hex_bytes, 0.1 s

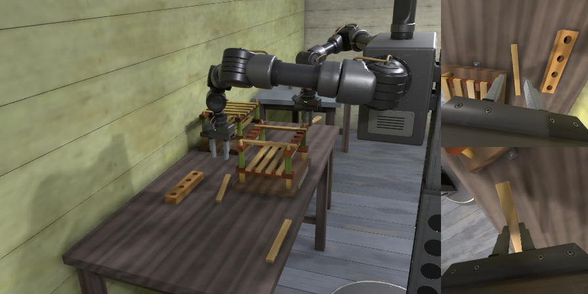R 365 581 1717, 0 100 1, -79 0 61, 21. L -34 554 1326, 1 100 0, -88 1 48, 42. Base. Camera 715, -2 37 93, 100 6 0

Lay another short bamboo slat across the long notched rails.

800800800800800800FF280480A8917F67FC71A9E3800800800
